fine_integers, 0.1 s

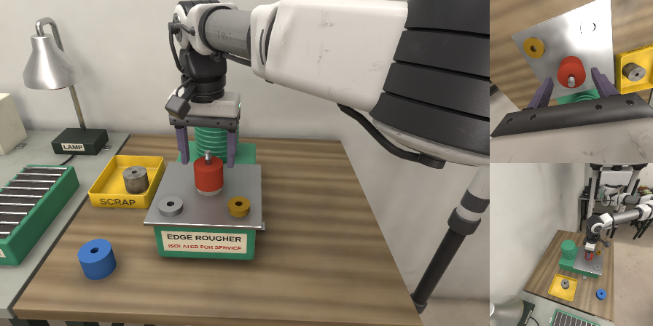R 704 -81 169, 0 0 -100, 100 -10 0, 72. Base. Camera 636 405 480, 0 -84 -55, -100 -1 2
70445,-8061,16932,-23253,-21110,11,7235,0,0,0

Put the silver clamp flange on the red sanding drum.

71219,-7266,20131,-23252,-21109,35,6235,-13,11,-1
